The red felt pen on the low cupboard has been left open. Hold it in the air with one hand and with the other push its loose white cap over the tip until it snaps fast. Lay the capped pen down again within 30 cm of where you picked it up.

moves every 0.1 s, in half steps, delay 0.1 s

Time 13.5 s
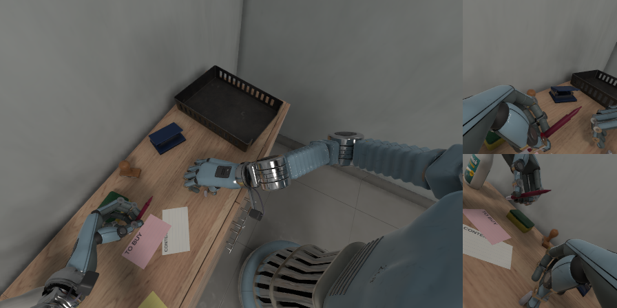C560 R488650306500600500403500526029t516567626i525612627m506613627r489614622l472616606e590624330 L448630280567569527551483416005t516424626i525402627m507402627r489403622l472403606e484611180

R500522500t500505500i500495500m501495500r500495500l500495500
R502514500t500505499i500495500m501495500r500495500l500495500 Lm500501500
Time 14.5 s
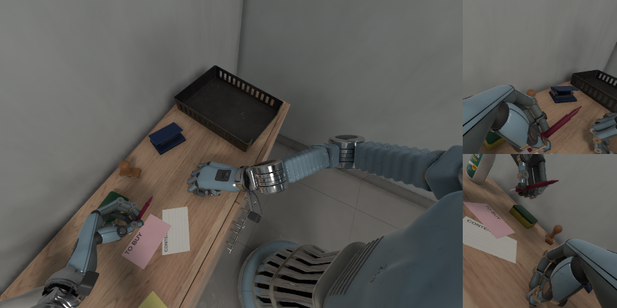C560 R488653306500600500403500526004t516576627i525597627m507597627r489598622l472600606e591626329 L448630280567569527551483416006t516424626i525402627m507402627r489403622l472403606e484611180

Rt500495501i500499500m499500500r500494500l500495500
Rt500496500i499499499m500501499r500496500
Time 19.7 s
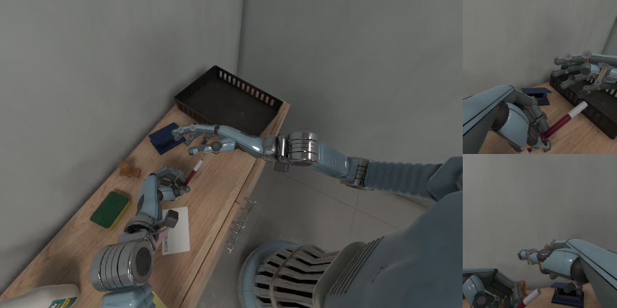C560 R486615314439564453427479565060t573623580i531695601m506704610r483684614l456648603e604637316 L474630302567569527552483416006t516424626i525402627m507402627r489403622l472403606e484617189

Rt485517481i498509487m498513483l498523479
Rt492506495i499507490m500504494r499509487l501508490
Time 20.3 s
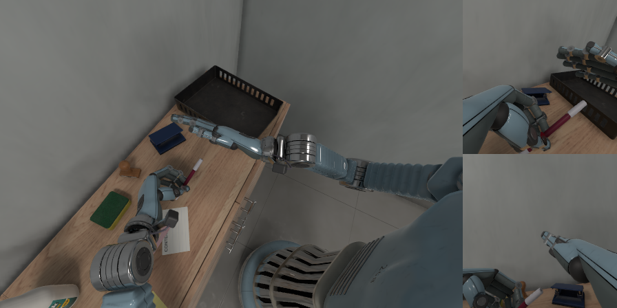C560 R484616314438564456429476566054t558640561i529704588m505718592r481706588l456675577e603638314 L474630302567569527552483416004t516423626i525402627m506403627r489403622l472403606e484617189

R449520490509516511500t501500500e466520447 Lm500505498
R447524486511516511500e467510465
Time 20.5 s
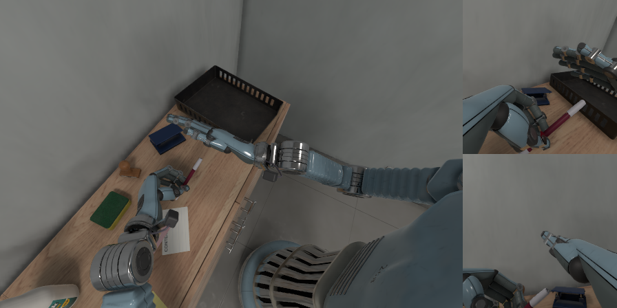C560 R478618313433563461434472569054t559640561i529704587m505718592r481706588l456675577e599641308 L474630302567569527552483416003t517422625i524402627m506402627r489403622l472403606e484617189

R451526482509514509500e471502482 Li499512496
R463528481506508506500i500500501e479498490
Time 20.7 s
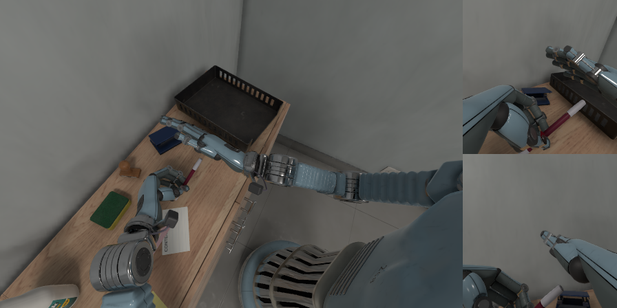C560 R472621311429562468439467572055t560640561i529704587m505718592r481706588l456675577e596641306 L474630302567569527552483416003t517422625i525402627m506402627r489403622l472403606e484617189

R474528478t498501500e486496497
R481524483t499500500i500500501e490496503
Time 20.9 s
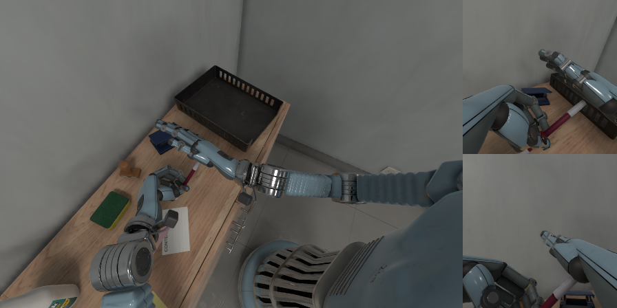C560 R469624309427561469440465572054t559640561i529704587m505718592r481706588l456675577e594641306 L474630302567569527552483416003t517422625i526402627m506403626r489403622l472403606e484617189

R487518487i500500499e490496503
R491514491t499500500e494498504
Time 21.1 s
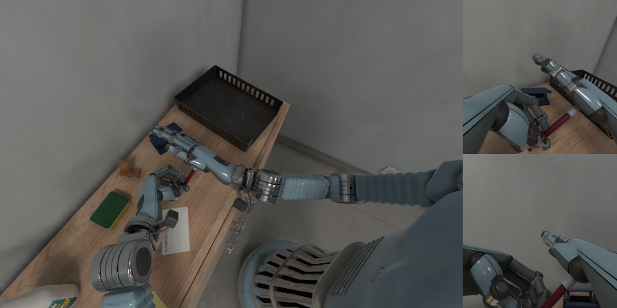C560 R467626308427561469440465572054t558640561i529704587m505718592r481706588l456675577e593640306 L474630302567569527552483416003t517422625i526402627m506403626r489403622l472403606e484617189

R491516491i500500499e494498504
R491518491t499501500e494500496 L504496502500500498500
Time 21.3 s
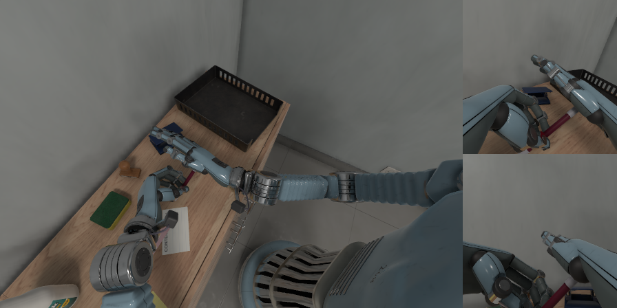C560 R467627307428561469440465572054t558640561i529704587m505718592r481706588l456675577e593640307 L473630301567569527552483416003t516422625i526402627m506403626r489403622l472403606e484617188

R489520489e495502486
R489522485e494506479 L506490504
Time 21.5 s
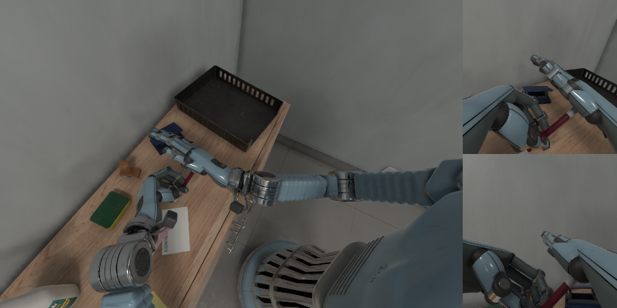C560 R466628307428562469439465572054t558640561i529704587m505718592r481706588l456675577e592639307 L473631301567569527552482417003t516422625i525402627m506403626r489403622l472403606e484617188

R487524485i500500501e492508475
R487524485e492508473
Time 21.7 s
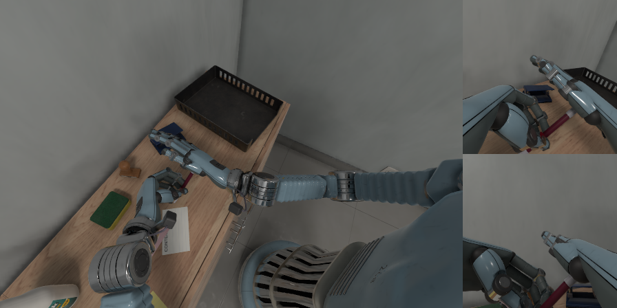C560 R465629307428562468439466571054t558640561i529704587m505718592r481706588l456675577e592639307 L472632300567569526552481417003t515422625i525402627m506403626r489403622l472403606e484617188

R489522485e494508473
hold
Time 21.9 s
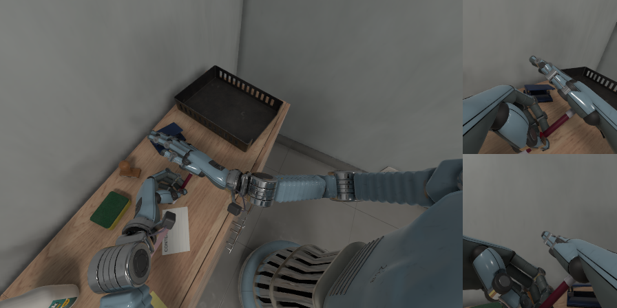C560 R465630306429562468438466571054t558640561i529704587m505718592r481706588l456675577e592639307 L472632300567569526552481417004t515423625i525402627m506403626r489404622l472403606e484617188

R491518487500504502500
R493514489
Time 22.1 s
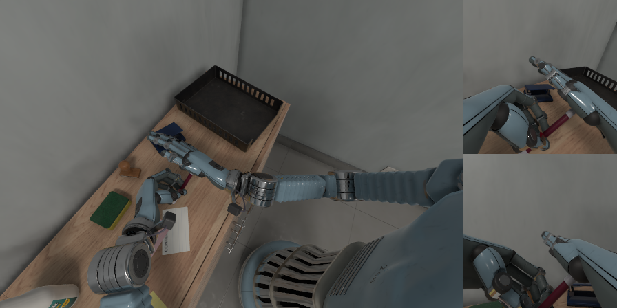C560 R465630306429562468438466571054t558640561i529704587m505718592r481706588l456675577e592639308 L472632300567569526552481417004t515423625i525402627m506403626r489404622l472403606e484617188

R497510492i500500499
R500504496
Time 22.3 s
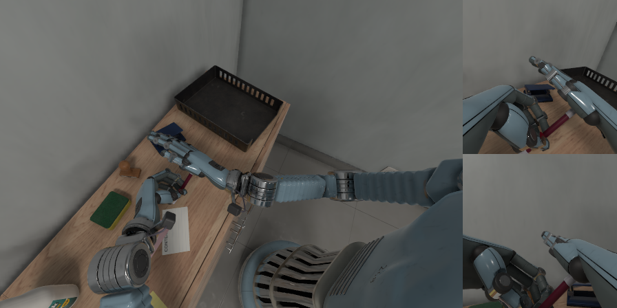C560 R466629306429563468438466571054t558640561i529704587m505718592r481706588l456675577e592639308 L472632300567569526552481417004t515423625i525402627m506403626r489403622l472403606e484617188

R504498498
R506492502
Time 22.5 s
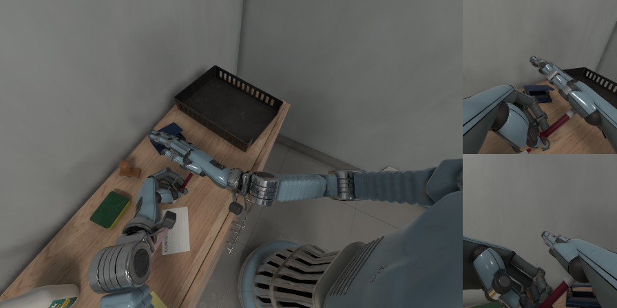C560 R466628307429562468439466571054t558640561i529704587m505718592r481706588l456675577e593639308 L473631301567569527552482417004t516423625i525402627m506403626r489403622l472403606e484617188

R510488507i500500501
R511482509
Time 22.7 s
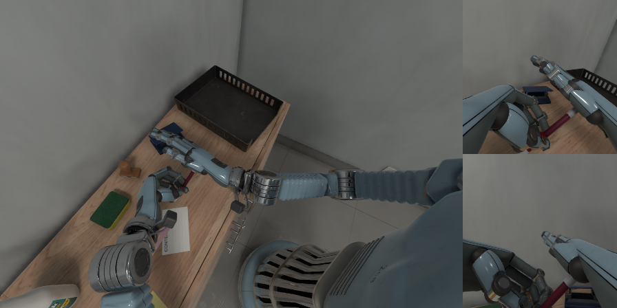C560 R467627308428562469439466571054t558640561i529704587m505718592r481706588l456675577e593639309 L473630301568569527552482416004t516423625i525402627m506403626r489403622l472403606e484617188

R515480513
R513482513
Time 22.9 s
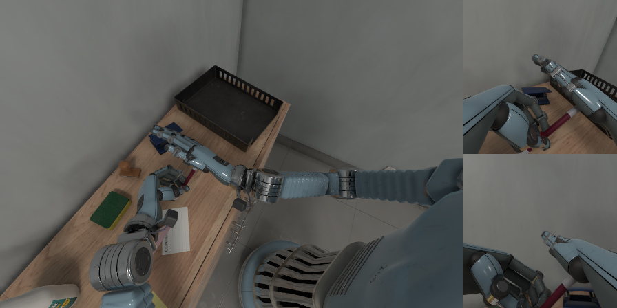C560 R469625309428562469440466572054t558640561i529704587m505718592r481706588l456675577e594639310 L474629302568568527552482416004t516423625i526402627m506403626r489403622l472403606e484617189

R511486511i500500499
hold
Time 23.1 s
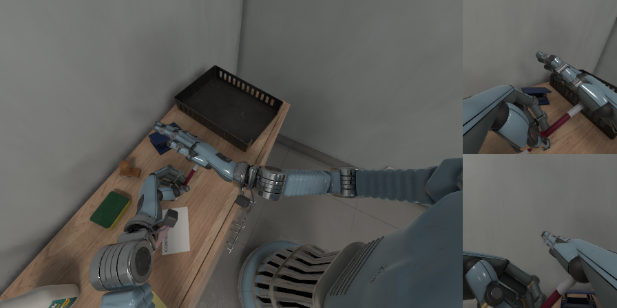C560 R470623310428562469440465572054t558640561i529704588m505718592r481706588l456675577e595639311 L474629302568568527552482416004t516423625i526402627m506403626r489403622l472403606e484617189

hold
hold
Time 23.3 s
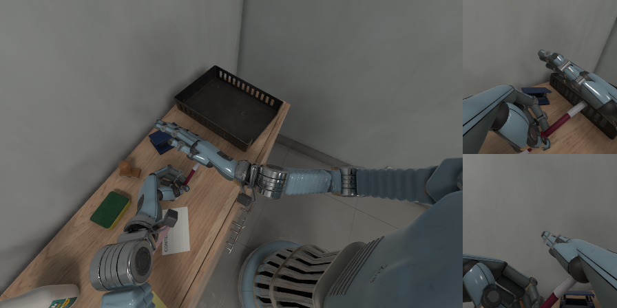C560 R470623310427562469440465572054t558640561i529704587m505718592r481706588l456675577e595639311 L474630302568568527552482416004t516423625i526402627m506403626r489403622l472403606e484617189

R504496502i500500501 Lt500487494i498509497m500503499
R508490507 Lt500489496i498507498r500502500
R511484511e506492521 Lt500491497m500502500
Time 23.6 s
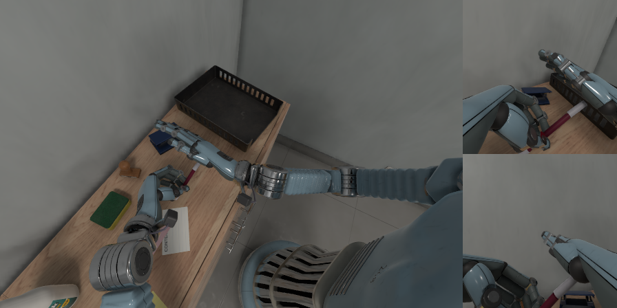C560 R471622311427562469440465572054t558640561i529704587m505718592r481706588l456675577e595638311 L474630302568568527552482416004t516423625i525402627m506403626r489403622l472403606e484617189

R513482513 Lt500492497i499506499
R513484511i500500499 Lt500493497i499505499r500502499
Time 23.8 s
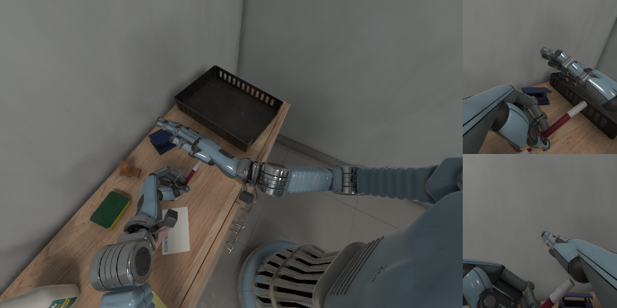C560 R472620312427562469440465572054t558640561i529704587m505718592r481706588l456675577e596637314 L474630302568568527552482416004t516423626i525402627m506402627r489403623l472403606e484617189

R509488509 Lm500502499
Li499504499
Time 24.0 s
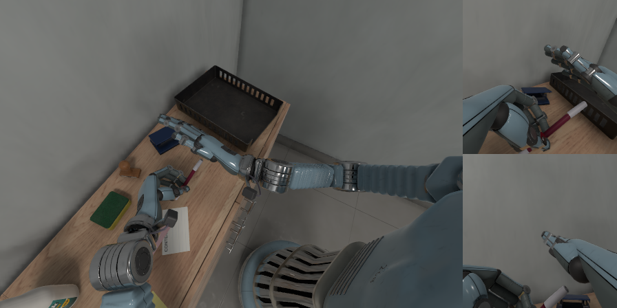C560 R473619313427562469440465572054t558640561i529704587m505718592r481706588l456675577e596637315 L474630302568568527552482416005t516423626i525402627m506402627r489403622l472403606e484617189

Lt500494498r500501500
R500498500i500500501 Lm500501500
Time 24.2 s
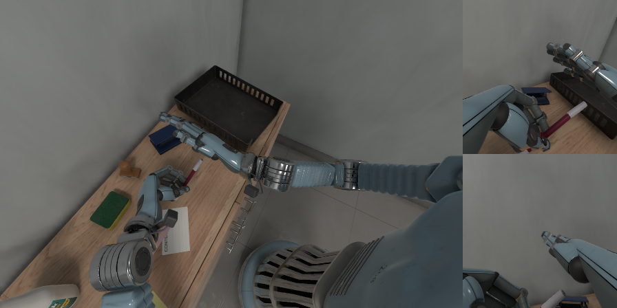C560 R473619313427562469440465572054t558640561i529704587m505718592r481706588l456675577e597637315 L474630302568568527552482416005t516423626i525402627m506402627r489403622l472403606e484617189

hold
hold
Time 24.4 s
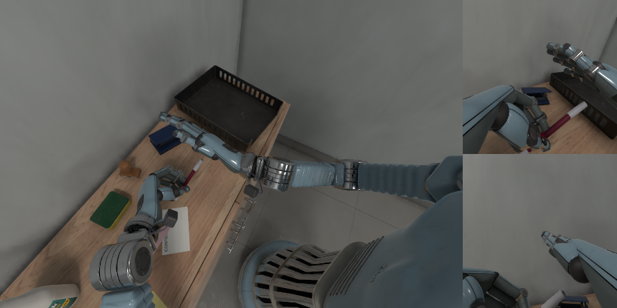C560 R473618313427562469440465572054t558640561i529704587m505718592r481706588l456675577e596637315 L474630302568568527552482416005t516424626i525402627m506402627r489403623l472403606e484617189

hold
R496506496 Lt501489496i499507498m500503499r500502499
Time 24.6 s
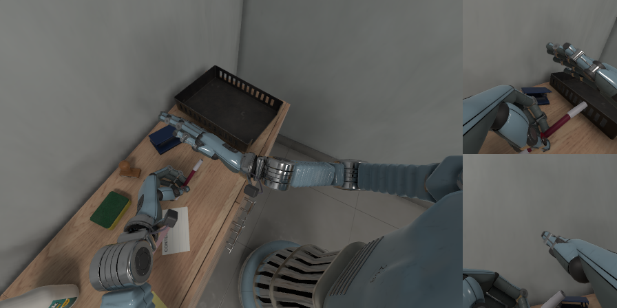C560 R473618313427562469440465572054t558640561i529704588m505718592r481706588l456675577e596637315 L474630302568568527552482416005t516424626i525402627m506402627r489403623l472403606e484617189

R491514489i500500499 Lt501483492i498511496m500505498r500503499
R485522483498498500500
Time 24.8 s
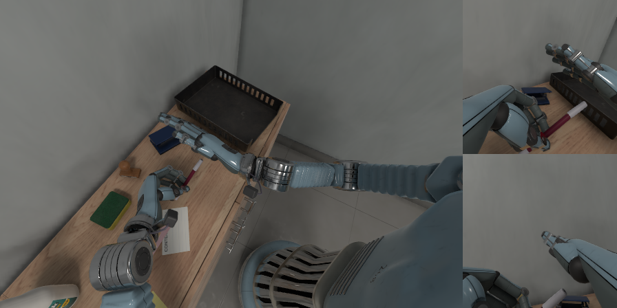C560 R472620312427562469440465572054t558640561i529704588m505718592r481706588l456675577e596637314 L474630302568568527552482416004t516423626i525402627m506402627r489403622l472403606e484617189

R480528478
R480528478
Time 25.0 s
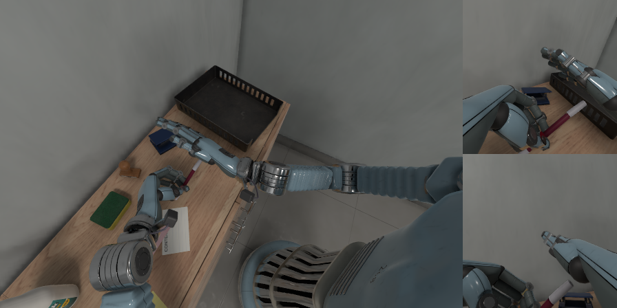C560 R470623310428561468439466572054t558640561i529704587m505718592r481706588l456675577e595638311 L474630302568568527552482416003t516422625i524402627m506402627r489403622l472403606e484617189

R483524481i500500501
R489518487
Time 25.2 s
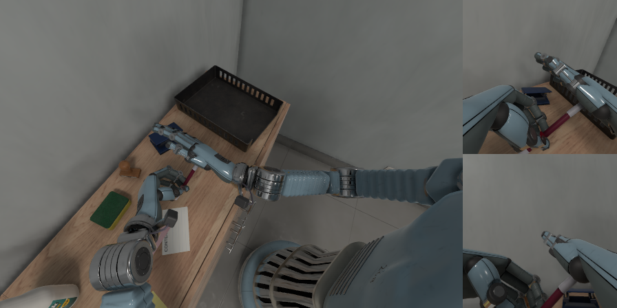C560 R468626308428561468439466572054t558640561i529704587m505718592r481706588l456675577e593639309 L474630302568568527552482416003t516422625i524402627m506402627r489403622l472403606e484617189

R491514491i500500501
R491516489
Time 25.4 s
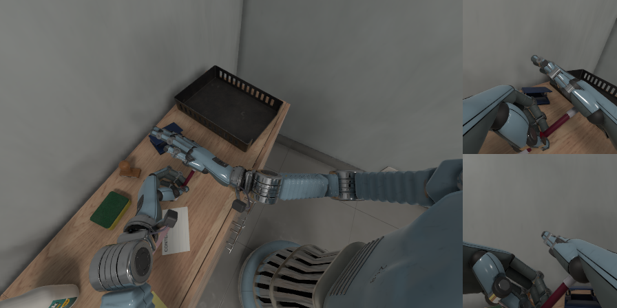C560 R467627307428561468439466572054t558640561i529704587m505718592r481706588l456675577e593640308 L473630301568569527552482416003t515422625i524402627m506402627r489403622l472403606e484617189

R491518487i500500499
R489520487498500500500i500501498e495502492
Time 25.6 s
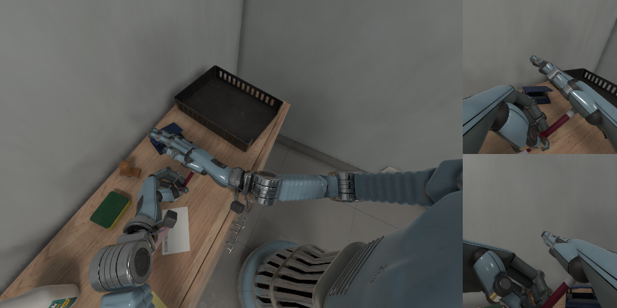C560 R466628307428562468439466572054t558640561i529704588m505718592r481706588l456675577e593640307 L473631301567569527552482416004t514422625i524402627m506402627r489403622l472403606e484617188

R487524485i500500499e493502487
R485526483500500500500e492506477
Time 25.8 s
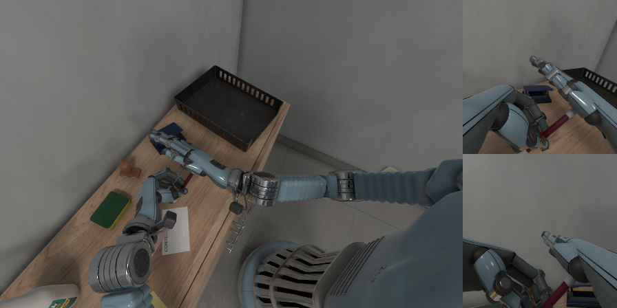C560 R466629306429562467438467572054t557640561i529705586m505718592r481706588l456675577e592639308 L473631301567569526552481417004t514422625i524402627m506402627r489403622l472403606e484617188

R485528481e492510469
R483530481e491512465
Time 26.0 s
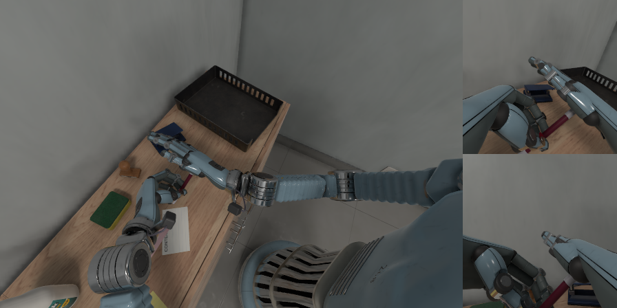C560 R465630306429562467438467571054t557640561i529704587m505718592r481706588l456675577e592639308 L472632300567569526552481417004t513422625i524402627m506402627r489403622l472403606e484617188

R482534479e491512461
R483530481
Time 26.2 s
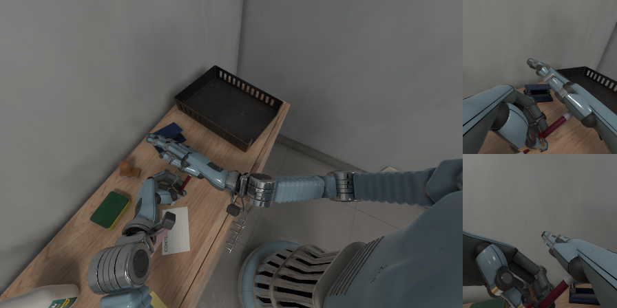C560 R464632305430563467437467571054t557641561i529704587m505718592r481706588l456675577e591639307 L472632300567570526552481417004t511422625i524402627m506402627r489403622l472403606e484617188

R486526479
R487524481
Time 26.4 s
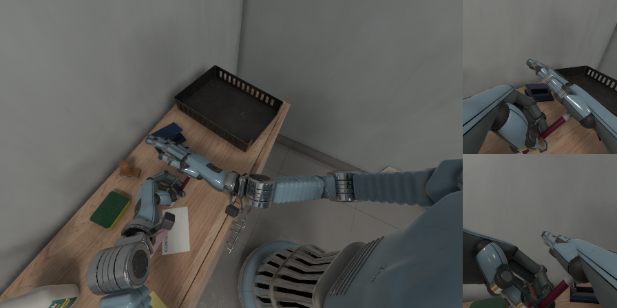C560 R464632305430563466437467570054t557641561i529704587m505718592r481706588l456675577e591639307 L472632300567570526553480417004t511423625i524402627m506403627r489404622l472403606e484616188

hold
R489518485
R493514487
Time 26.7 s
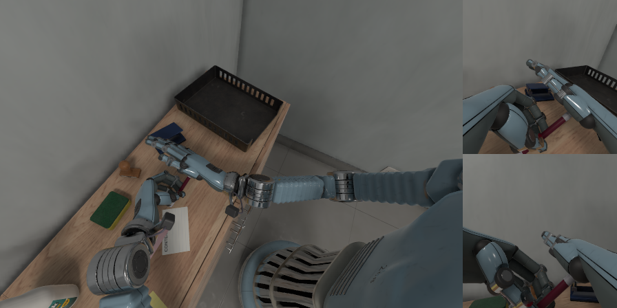C560 R464632305430563466437468570054t557641561i529704587m505718592r481706588l456675577e591639307 L472633300567570526553480417004t511423625i524402627m506403627r489404622l472403606e484616188

R497506492
R500500496
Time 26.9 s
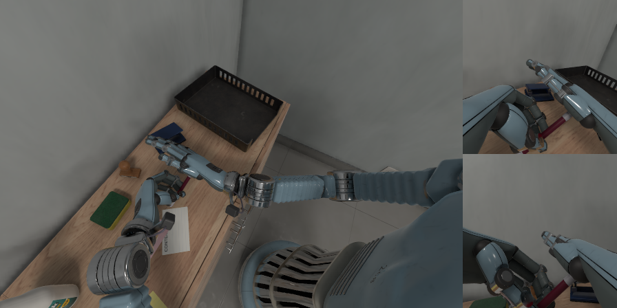C560 R464632305430563466437468570054t557641561i529704587m505718592r481706588l456675577e592639308 L472632300567570526553481417004t511423625i524402627m506403627r489404622l472403606e484616188

R504494500
R508492503
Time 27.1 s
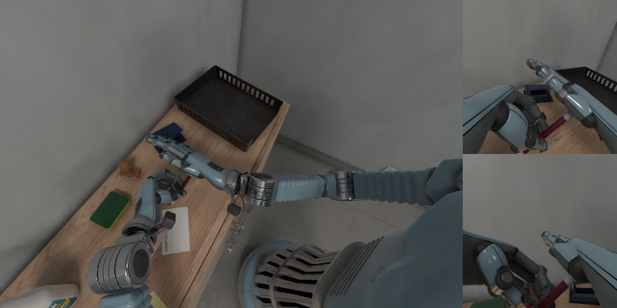C560 R465630306430563466437467570054t557641561i529704587m505718592r481706588l456675577e592639308 L473631301567569527552481417004t512423625i524402627m506403627r489403622l472403606e484617188

R510488505
R511484509
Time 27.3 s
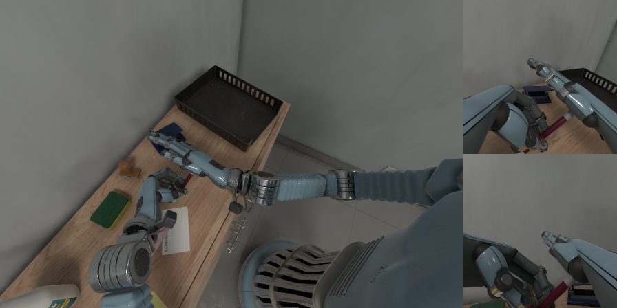C560 R466628306429562467437467571054t557641561i529704587m505718592r481706588l456675577e593639308 L473630301567569527552482416004t512423625i524402627m506403627r489403622l472403606e484617188

R513478513
R517474517
